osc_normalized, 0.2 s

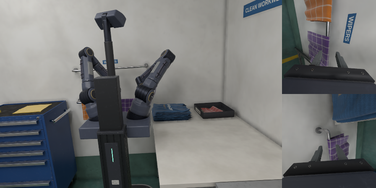R 487 -154 1034, 77 0 -64, -64 0 -77, 44. L 486 81 1034, 77 0 -64, 64 0 77, 45. Base. Camera -1233 -286 1420, 97 8 -22, 7 -100 -7

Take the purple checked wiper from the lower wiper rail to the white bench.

[0.001, 0.000, -0.001, 0.000, 0.000, 0.000, 0.20, 0.001, 0.000, -0.001, 0.000, 0.000, 0.000, 0.18, -0.023, 0.031, 0.037]
